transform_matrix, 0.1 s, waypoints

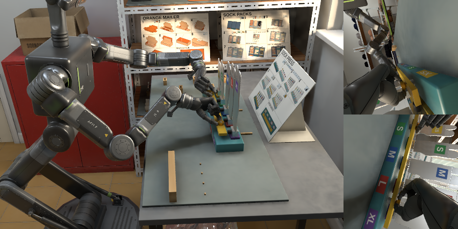R 633 -17 88, 70 -49 -51, 58 81 1, 5, tips 19 32 123, 18 59 124, 6 45 64, -10 42 57, -22 41 52. L 614 252 88, 72 -48 -49, 55 83 0, 8, tips 13 -31 124, 15 -63 126, 7 -45 63, -10 -43 56, -22 -42 50. Base. Camera 564 -1257 807, -9 87 -48, 100 8 -4
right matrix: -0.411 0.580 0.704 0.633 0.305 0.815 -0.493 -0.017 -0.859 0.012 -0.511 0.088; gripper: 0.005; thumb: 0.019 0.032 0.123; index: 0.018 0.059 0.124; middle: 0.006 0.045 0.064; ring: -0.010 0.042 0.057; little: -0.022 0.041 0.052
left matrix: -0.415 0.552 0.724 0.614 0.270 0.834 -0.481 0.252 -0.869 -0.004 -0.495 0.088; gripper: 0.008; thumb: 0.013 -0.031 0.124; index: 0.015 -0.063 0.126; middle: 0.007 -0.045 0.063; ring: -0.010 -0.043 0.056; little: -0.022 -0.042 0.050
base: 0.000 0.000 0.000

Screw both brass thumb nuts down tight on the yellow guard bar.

right matrix: -0.416 0.567 0.711 0.639 0.289 0.824 -0.488 -0.022 -0.862 0.003 -0.507 0.086; gripper: 0.006; thumb: 0.019 0.031 0.123; index: 0.018 0.061 0.124; middle: 0.007 0.045 0.062; ring: -0.010 0.043 0.056; little: -0.021 0.042 0.051
left matrix: -0.416 0.553 0.722 0.608 0.276 0.833 -0.479 0.257 -0.867 0.001 -0.499 0.088; gripper: 0.000; thumb: 0.014 -0.032 0.122; index: 0.015 -0.063 0.125; ring: -0.010 -0.044 0.056; little: -0.021 -0.041 0.051
base: 0.000 0.000 0.001
